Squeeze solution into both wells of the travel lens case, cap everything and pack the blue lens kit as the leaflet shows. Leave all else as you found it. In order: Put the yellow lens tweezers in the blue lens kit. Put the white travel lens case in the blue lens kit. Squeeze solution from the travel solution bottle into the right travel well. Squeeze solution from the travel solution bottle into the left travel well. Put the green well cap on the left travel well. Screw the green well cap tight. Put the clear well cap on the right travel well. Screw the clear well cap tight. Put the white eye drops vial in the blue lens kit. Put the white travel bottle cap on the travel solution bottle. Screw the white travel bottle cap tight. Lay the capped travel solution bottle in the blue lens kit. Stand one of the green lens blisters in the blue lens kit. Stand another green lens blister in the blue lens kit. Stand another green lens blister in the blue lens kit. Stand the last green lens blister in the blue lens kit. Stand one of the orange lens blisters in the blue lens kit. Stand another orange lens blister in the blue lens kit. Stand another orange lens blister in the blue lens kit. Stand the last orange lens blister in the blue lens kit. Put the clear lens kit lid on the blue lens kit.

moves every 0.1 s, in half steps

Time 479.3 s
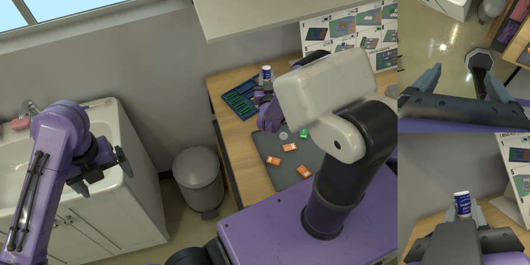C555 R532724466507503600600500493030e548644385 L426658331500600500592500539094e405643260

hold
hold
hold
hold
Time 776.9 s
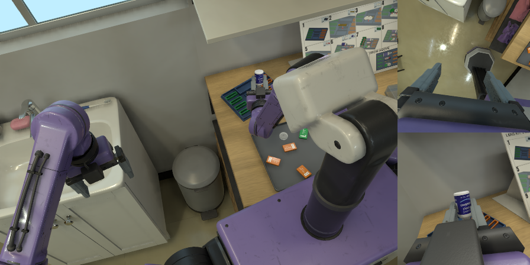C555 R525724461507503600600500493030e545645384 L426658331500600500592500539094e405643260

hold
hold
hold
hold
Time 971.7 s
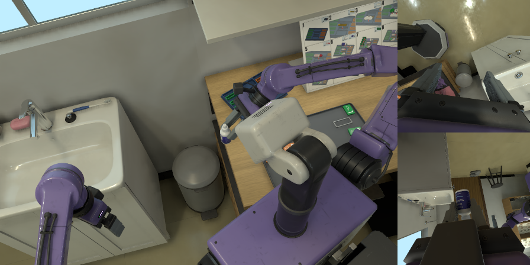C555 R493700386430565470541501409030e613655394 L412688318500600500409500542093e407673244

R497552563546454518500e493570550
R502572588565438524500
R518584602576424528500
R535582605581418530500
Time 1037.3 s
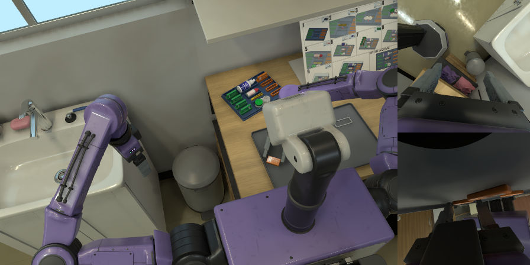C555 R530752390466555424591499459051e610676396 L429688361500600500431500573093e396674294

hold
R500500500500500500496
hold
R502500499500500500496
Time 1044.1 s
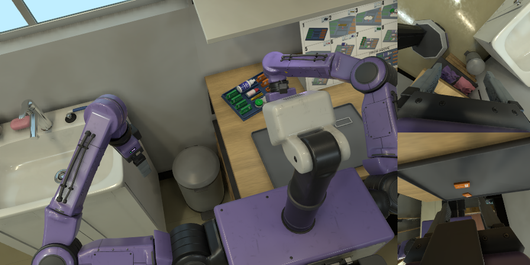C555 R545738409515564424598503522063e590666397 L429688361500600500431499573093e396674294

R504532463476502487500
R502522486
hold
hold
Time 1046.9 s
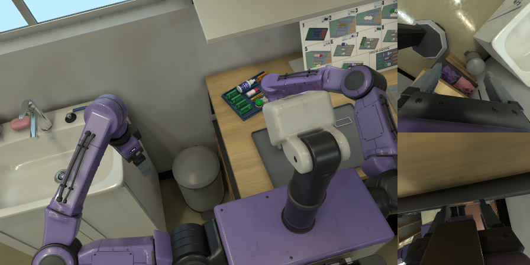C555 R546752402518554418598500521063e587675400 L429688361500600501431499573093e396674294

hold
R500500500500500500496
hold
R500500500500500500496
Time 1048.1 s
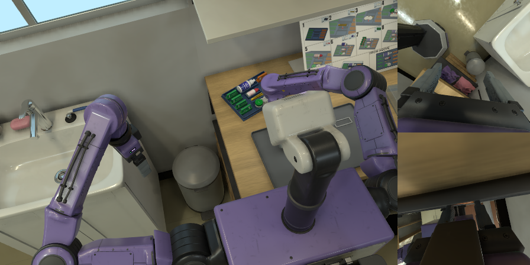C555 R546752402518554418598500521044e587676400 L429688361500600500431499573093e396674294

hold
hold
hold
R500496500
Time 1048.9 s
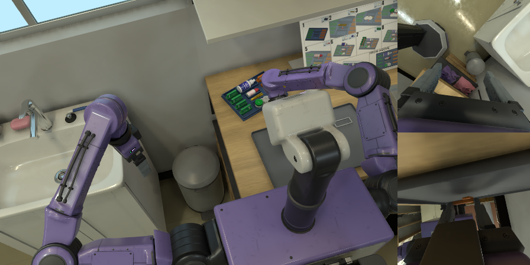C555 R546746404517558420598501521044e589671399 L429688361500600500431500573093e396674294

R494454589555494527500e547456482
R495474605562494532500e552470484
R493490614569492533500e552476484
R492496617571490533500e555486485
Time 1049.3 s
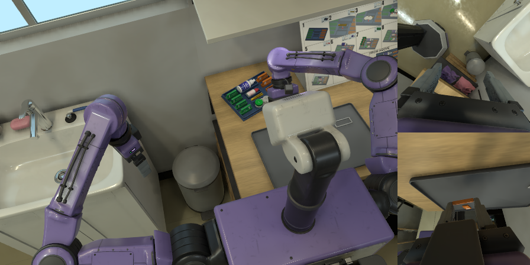C555 R545740421506584446596510527044e597664396 L429688361500600500431500573093e396674294

R491496620573488532500e553490486
R491494620574488529500e553496486
R492490622576488528500
R491490620575488526500
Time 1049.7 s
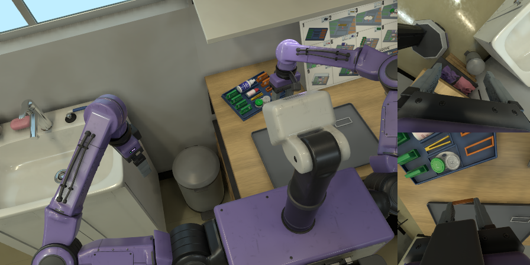C555 R543739443492599488591512539044e606663393 L429688361500600500431500573093e396674294

R491490620575488526500
R490494618576490524500e542516491
R493510610571490519500
R494526594561492517500
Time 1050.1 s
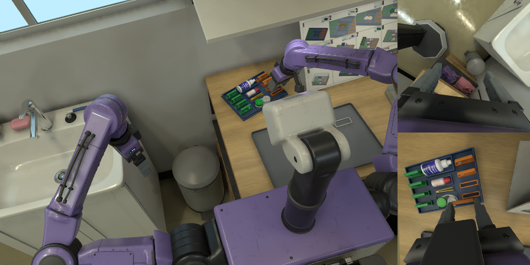C555 R542738462479594526587506548044e613665391 L429688361500600501431500573093e396674294

R495538560541494511500
R496536529
R499526507
R500514500
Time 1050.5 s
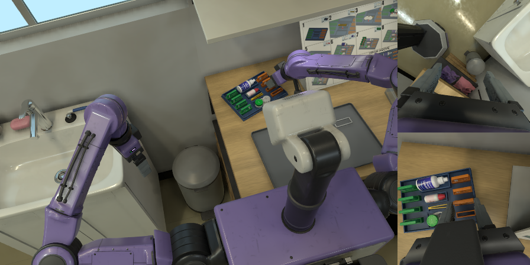C555 R541744472472584546586500552044e614668392 L429688361500600500431500573093e396674294

hold
hold
hold
R499504498
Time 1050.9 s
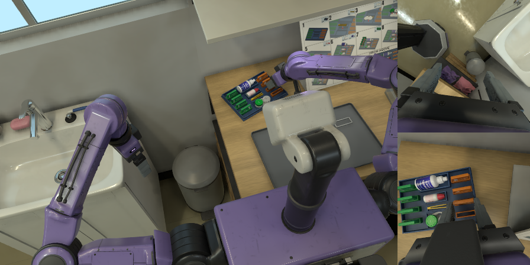C555 R541744472472584546586500552044e614669392 L429688361500600500431500573093e396674294

R497510499501500502500
R497516499
R500518500
R502520499
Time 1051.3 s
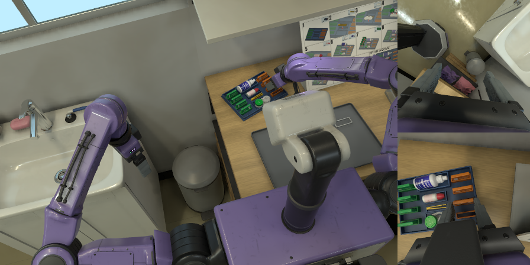C555 R541747472471584547586500552044e613669393 L429688361500600500431500573093e396674294

R500520500
R500516500
hold
R500504500
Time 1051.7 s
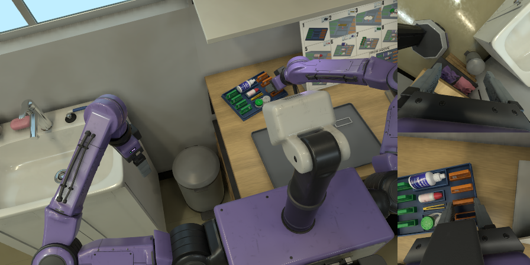C555 R541749472471584547586500552044e613670393 L429688361500600500431499573093e396674294

hold
hold
R500502500499500498514
R500502500499500498505
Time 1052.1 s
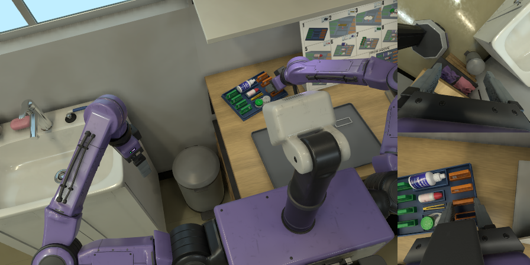C555 R541749472471583547586500552044e613670393 L429688361500600501431499573093e396674294

hold
hold
hold
hold
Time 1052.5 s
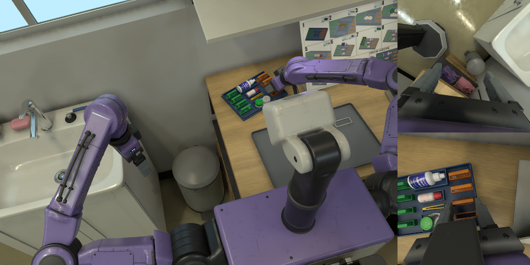C555 R541750472472584547586500552049e612670394 L429688361500600500431500573093e396674294

hold
hold
R500478500e509500496
R501454493497502504500
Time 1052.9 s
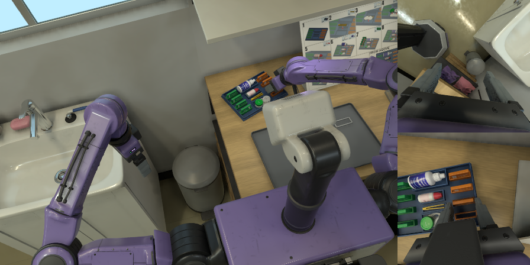C555 R541749472472584547586500552049e613670393 L429688361500600500431500573093e396674294

R507434459483512515500
R514432418463526529500
R519448378443538538500e579486451
R523472354429546543500e587502445
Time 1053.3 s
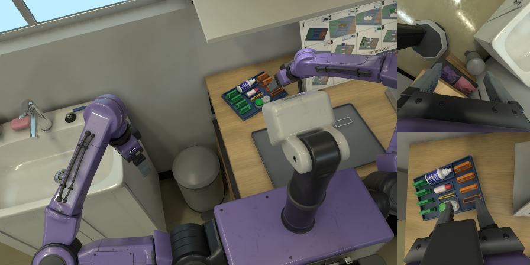C555 R543738460465587535590521538049e622666387 L429688361500600500431500573093e396674294

R524490342421550542500e586516443
R525500339416552538504e582524441
R524500338412552533500e577532439
R526500337409552528497e575538433
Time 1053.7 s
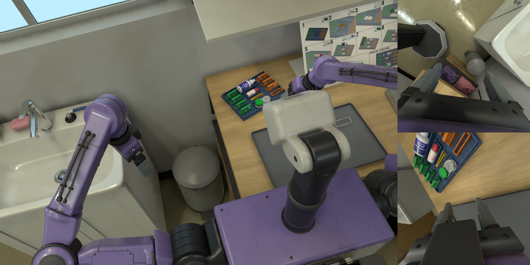C555 R547737432450586506586550490053e638670376 L429688361500600500431500573093e396674294

R526498337407550522500e569548431
R524496338404546517500e566560429
R526498337404544513500
R526500341404540508500
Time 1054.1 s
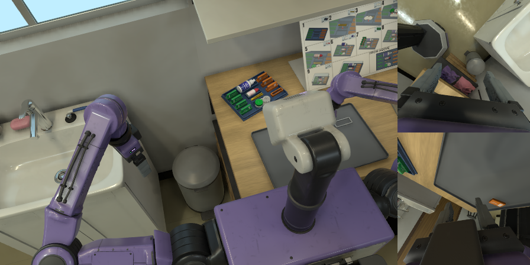C555 R552736403437574477569540439050e650680363 L429688361500600500431500573093e396674294

R523512354409534504500
R520522375420524500500
R515532415444514498500
R509534454469508499500
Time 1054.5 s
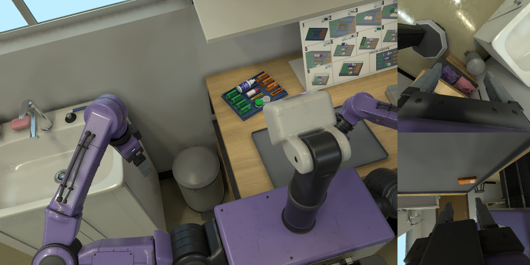C555 R556739380430557457555505417050e656695349 L429688361500600500431500573093e396674294

R503524483
R502512495
hold
hold
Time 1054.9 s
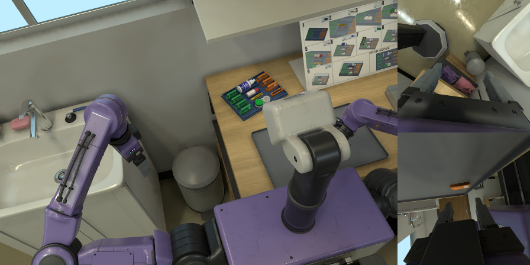C555 R556742378429554455554501416050e657697348 L429688361500600500431500573093e396674294

hold
hold
hold
hold
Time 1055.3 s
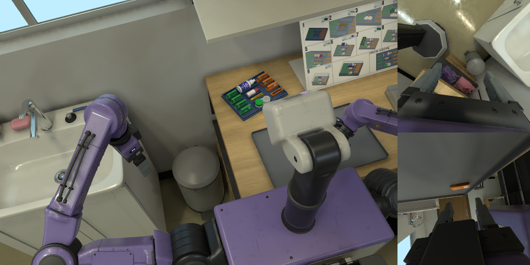C555 R556742378429554455554501416050e657697348 L429688361500600500431499573093e396674294

hold
hold
hold
hold
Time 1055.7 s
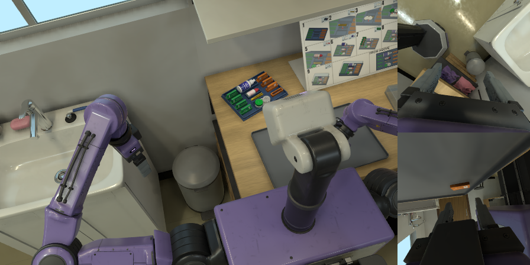C555 R556742378429554455554501416050e657697348 L429688361500600500431499573093e396674294

hold
hold
hold
hold
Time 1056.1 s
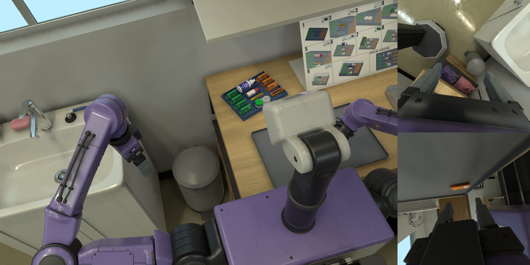C555 R556742378429554455554501416050e657697348 L429688361500600500431499573093e396674294

hold
R496512500499496498500
R493526499499494498500
R490538498
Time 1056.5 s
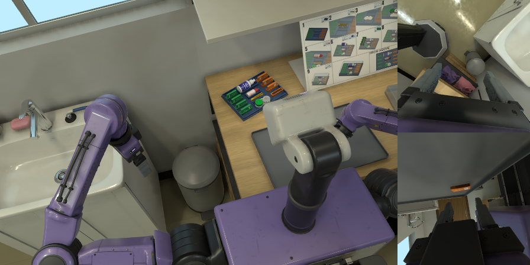C555 R556743378430555454555500416050e656694351 L429688361500600501431499573093e396674294

R490544498
R494538496500498500500
R496528497
R500516500
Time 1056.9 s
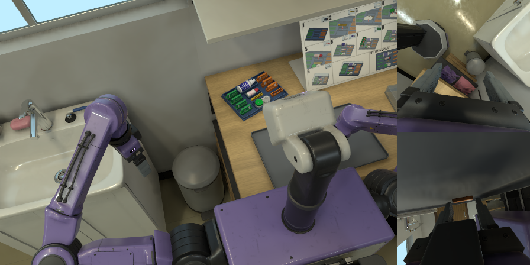C555 R554751377431555452557500418050e654689357 L429688361500600501431499573093e396674294

hold
hold
hold
R499500498499500498496
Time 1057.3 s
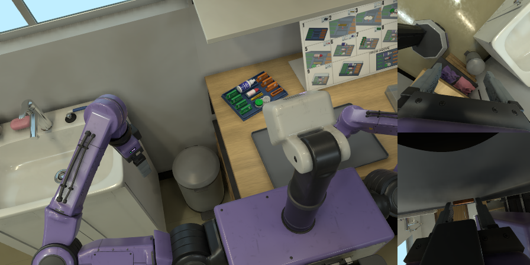C555 R554752378431555452557500418050e654689357 L429688361500600501431499573093e396674294

hold
R500500500500500500496
hold
R500500500500500500496
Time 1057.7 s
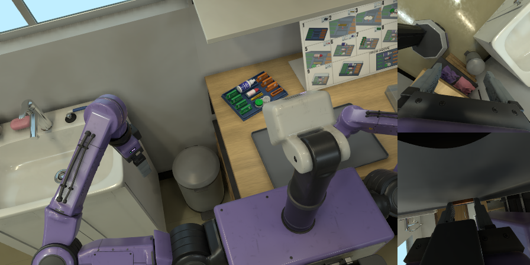C555 R554752378431555452557499418044e654689357 L429688361500600500431500573093e396674294

hold
hold
hold
R500480500
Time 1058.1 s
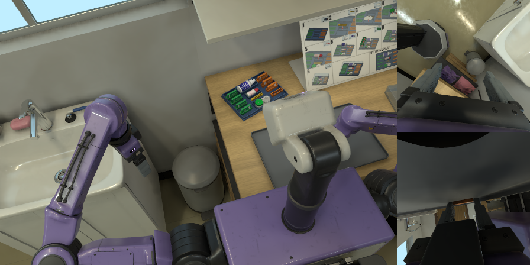C555 R554752378432555452557499418044e654689357 L429688361500600500431500573093e396674294

R499458507504500500500
R496438542528492502500
R490434580555482503500
R485450618578472500500
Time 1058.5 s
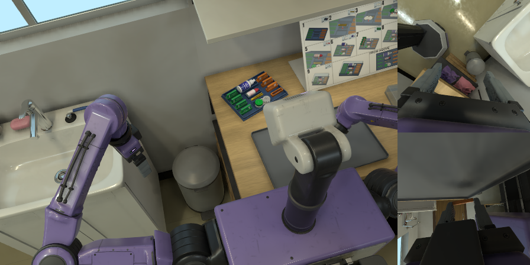C555 R554743384433561458560512421044e654688357 L429688361500600501431499573093e396674294

R483472637589464500500
R483488646593460495500
R482492648593456491500e452446558
R483494650593454486500
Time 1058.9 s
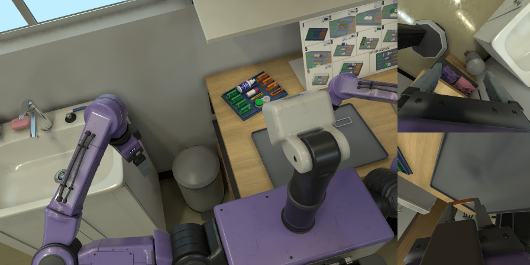C555 R551739409442580482577546455044e646675368 L429688361500600500431499573093e396674294

R484492652591452481500
R484492652590450475500
R486492651587448469500e439466549
R486494651585448464500e436478551
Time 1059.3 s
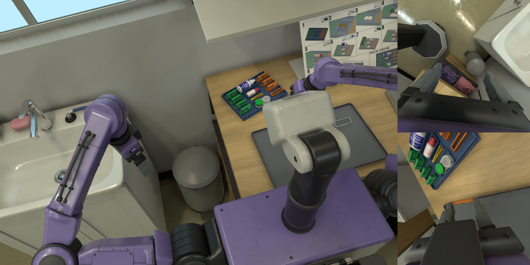C555 R548737436456589513590544509044e635668378 L429688361500600501431499573093e396674294

R487498648580450459500e433484550
R488514632571456459500
R491530611558462463500
R494540571537476476500
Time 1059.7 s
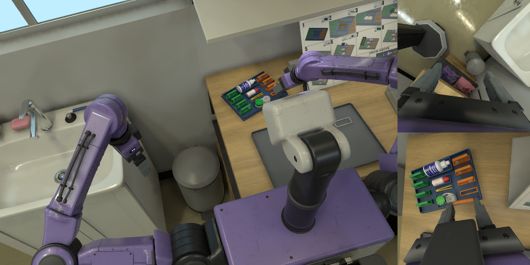C555 R545738458468587538589513544044e623666386 L429688361500600500431499573093e396673294

R499538536520488486500
R501526511
hold
hold
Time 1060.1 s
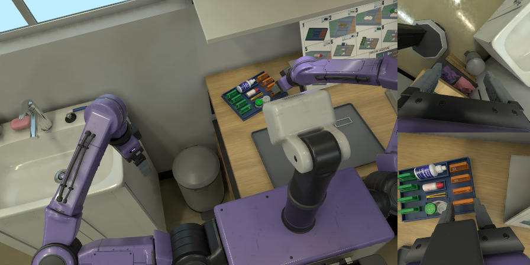C555 R545744465472584547585499552044e620666389 L429688361500600500431499573093e396674294

R502502499
hold
hold
hold
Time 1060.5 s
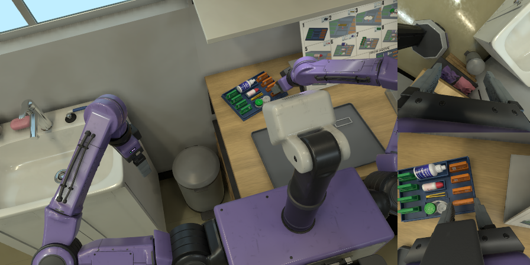C555 R545744465472584547585499552044e620666389 L429688361500600500431500573093e396674294

R497506499501500502500
R497510499
R497516499
R500518500
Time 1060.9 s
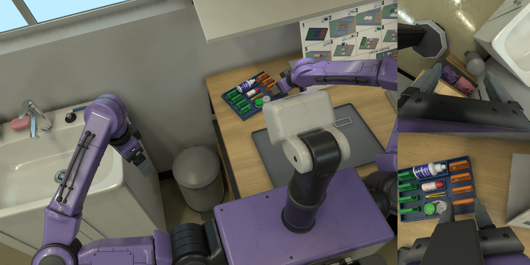C555 R545746465471584547585500552044e620667389 L429688361500600500431500573093e396674294

R500520500
R500520500
R500516500e502514504
R500512500498500501500e502514504
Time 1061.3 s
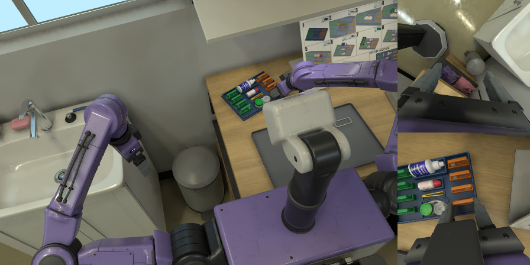C555 R545749465472584547585500552044e619668390 L429688361500600500431499573093e396674294

hold
hold
hold
R502500499500500500515
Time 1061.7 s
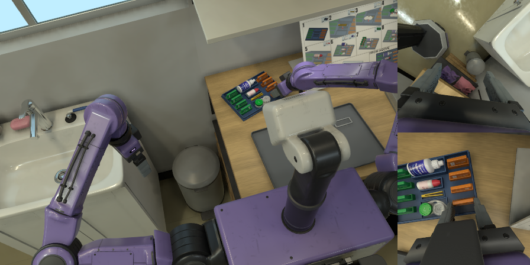C555 R545750465471584546585501552044e619669390 L429688361500600501431499573093e396674294

R502500499500500500505
hold
hold
hold
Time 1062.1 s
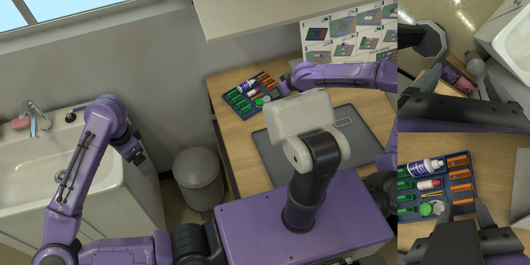C555 R545750465471584546585501552049e619669390 L429688361500600500431499573093e396674294

hold
hold
hold
hold
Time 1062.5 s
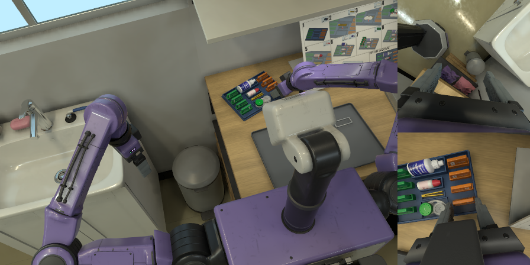C555 R545750465471584546585501552049e619669390 L429688361500600500431500573093e396674294

hold
hold
hold
hold
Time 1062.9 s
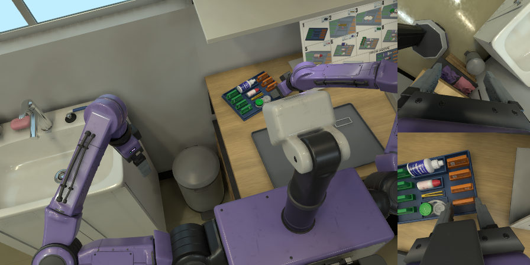C555 R545750465471584546585501552049e619669390 L429688361500600500431500573093e396674294

hold
hold
hold
hold
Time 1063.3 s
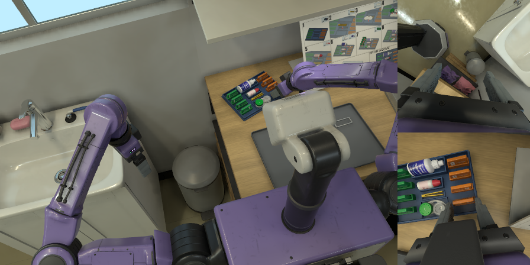C555 R545750465471584546585501552049e619669390 L429688361500600500431500573093e396674294

hold
hold
hold
hold
